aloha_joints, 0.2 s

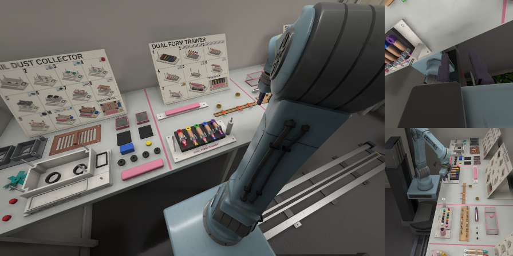R joints 53 4 8 109 -23 80 -53, 325 -270 151, 0 0 -100, -26 -97 0, 35. Torso joints 296. Base. Camera 12 155 502, 61 -26 -75, -38 -92 0
[0.928, 0.065, 0.140, 1.895, -0.407, 1.401, -0.921, 0.48, 0.296, 0.000, 0.000, 0.000]

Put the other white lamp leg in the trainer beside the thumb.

[1.008, 0.182, 0.121, 1.763, -0.427, 1.415, -1.021, 0.48, 0.296, 0.000, 0.000, 0.000]
